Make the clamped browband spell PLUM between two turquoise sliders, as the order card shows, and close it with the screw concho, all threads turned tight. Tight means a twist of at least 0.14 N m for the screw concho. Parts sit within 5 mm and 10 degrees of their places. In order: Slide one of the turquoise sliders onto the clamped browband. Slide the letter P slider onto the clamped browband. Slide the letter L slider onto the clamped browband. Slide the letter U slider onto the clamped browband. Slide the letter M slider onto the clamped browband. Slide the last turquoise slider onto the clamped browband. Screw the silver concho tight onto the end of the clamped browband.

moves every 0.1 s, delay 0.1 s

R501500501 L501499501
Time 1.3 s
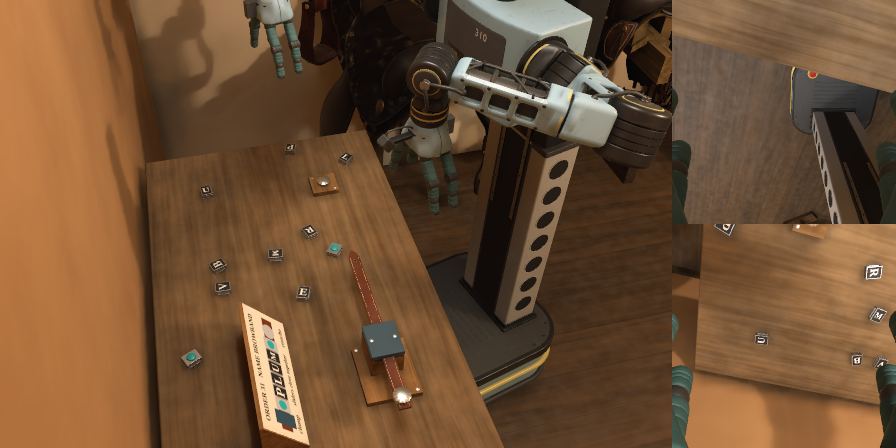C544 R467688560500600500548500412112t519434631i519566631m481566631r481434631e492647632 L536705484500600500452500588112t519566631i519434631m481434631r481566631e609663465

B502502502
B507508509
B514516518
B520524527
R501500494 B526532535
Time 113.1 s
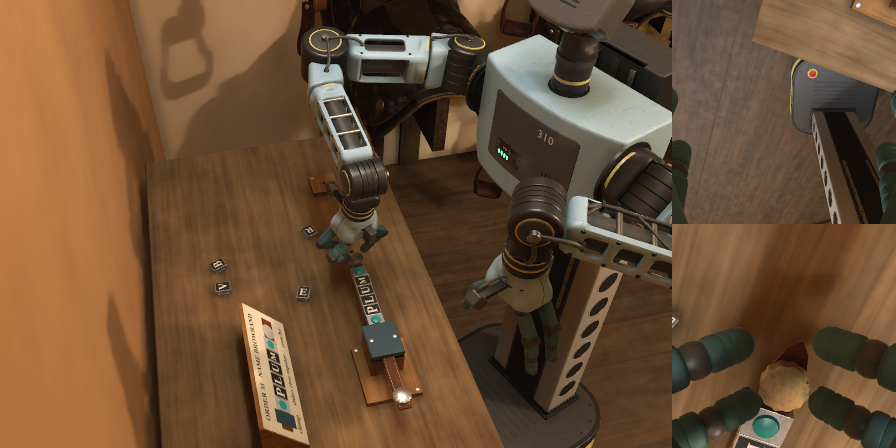C544 R503755490486598515574500568026t519479609i519521609m481521609r481480609e492686554 L561705406500600500445500583112t519566631i519434631m481434631r481566631e634666393

R495500491500431501500e501494509
R498499490500430501500e501496511
R501499489500430501500e501498513
R503499489499430500500e501500515
R505500490499431500500e502499514
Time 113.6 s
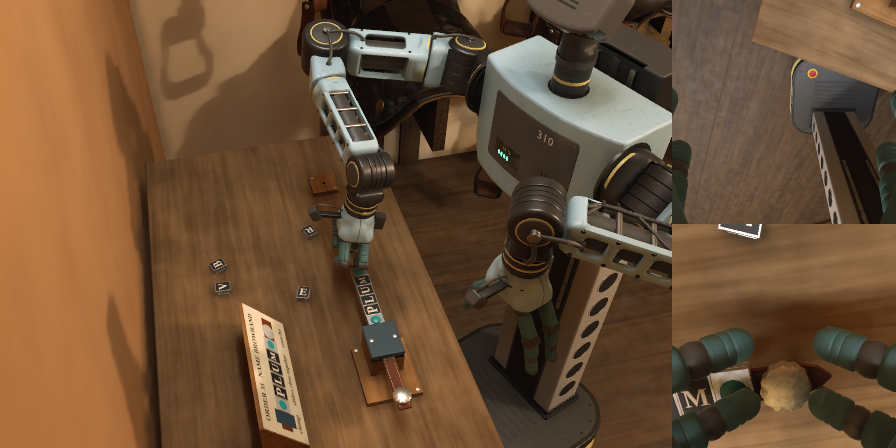C544 R502755484480598494469499595026t519479609i519521609m481521609r481479609e493684559 L561705406500600500445500583112t519566631i519434631m481434631r481566631e634667393

R506499491499431500500e502501515
R508500493500430500500e502503514
R510499495500430500500e501503512
R511501497499430500500e501504509
R512503499499430500500
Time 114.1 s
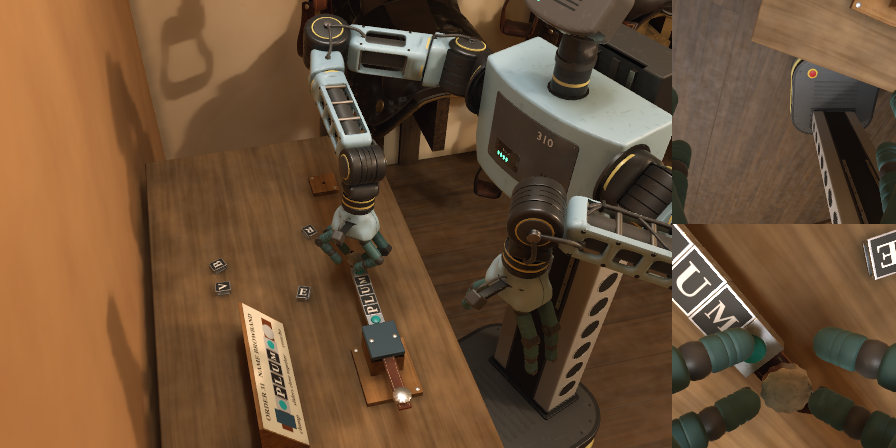C544 R506755480495598481402500522026t519479609i519521609m481521609r481479609e493684564 L561705406500600500445500583112t519566631i519434631m481434631r481566631e634667393

R510505501499443500500
R506503501499465500500
hold
hold
R501499501500499500500
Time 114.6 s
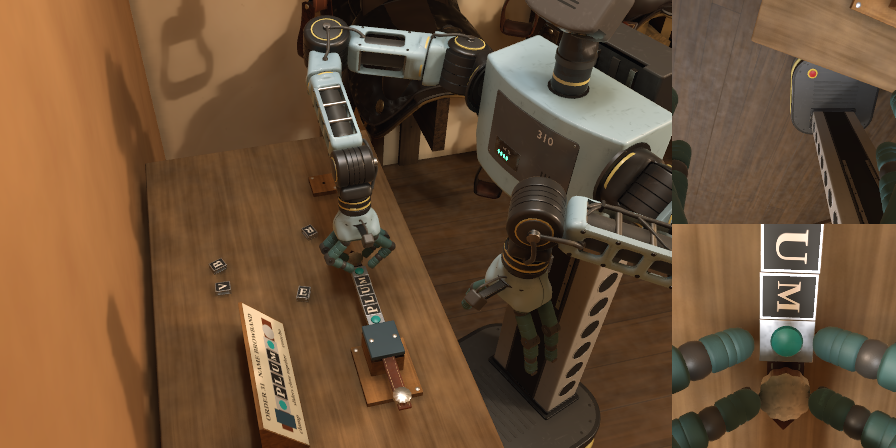C544 R509757480506598480404500471026t519479609i519521609m481521609r481479609e493686565 L561705406500600500445500583112t519566631i519434631m481434631r481566631e634667393

hold
hold
R499500500500508500500t500505500i500495500m500495500r500505500
R497501500500518500500
R494501500500537500500t500505500i500495500m500495500r500505500
R492500501500553500500t500505500i500495500m500495500r500505500e499496495
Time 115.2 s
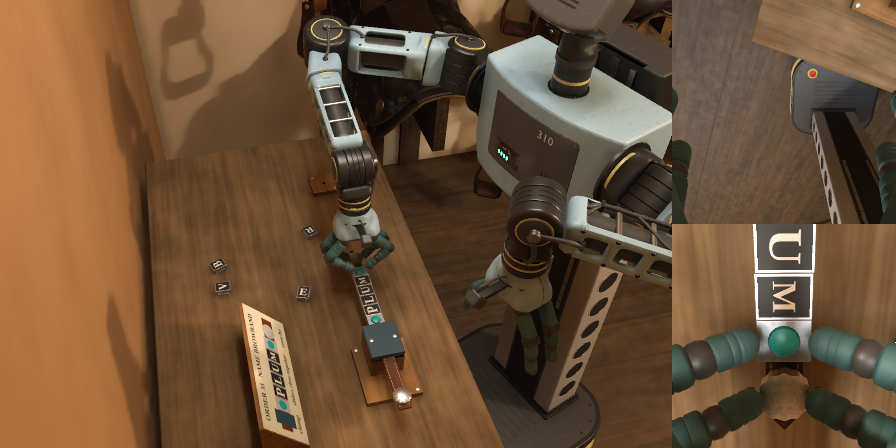C544 R508757480504598480402500479019t519482609i519518609m481518609r481482609e493686565 L561705406500600500445500583112t519566631i519434631m481434631r481566631e634667393

R490501503500564500500t500504500i500495500m500495500r500500499e499496493
R490501505500569500500t500501499i500498498m500497498r500503498e499496490
R491501507500571500500t500503496i500493494m500491493r500510493e499498488
R493501509500571500500t500507494i500488490m500485489r500516489e498499486
R495501511500571501500t500509493i500487489m500481486r500519486e498500484
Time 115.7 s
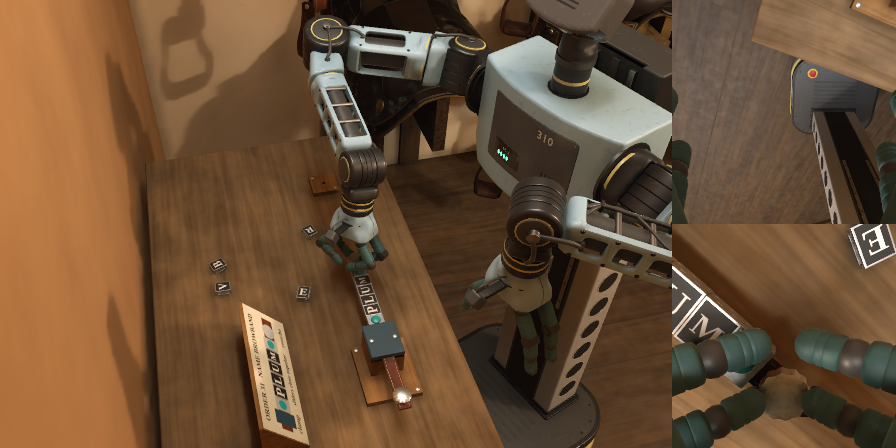C544 R503757481488598484422500562008t519487608i519512607m481517609r481483609e493685562 L561706406500600500445500583112t519566631i519434631m481434631r481566631e634667393

R497500512500571501500m500481484r500519484e498501483
R500501512500571501500t500502498i500497499m500482487r500517487e499501482
R503501512500571500500t500499500i500502503m500487491r500513491e499503484
R505501511501571500500t500495502i500506505m500491495r500508495
R507501510501571500500t500493504i500510506m500496498r500503498
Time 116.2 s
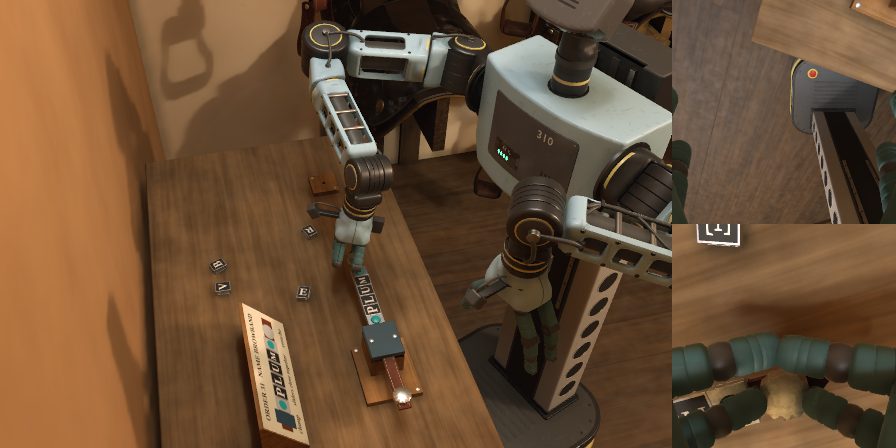C544 R501757487480598503515500599000t519492605i519504602m481517609r481483609e492685557 L561705406500600500445500583112t519566631i519434631m481434631r481566631e634667393

R510501509501571500500t500495502i500507504m500495497r500505497
R511500507501567501500t500502499i500499499m500490494r500510494
R508500504501548501500t500508494i500490492m500484488r500516488
R505500502501526500500t500510492i500486488m500479483r500520483
Rt500507495i500490491
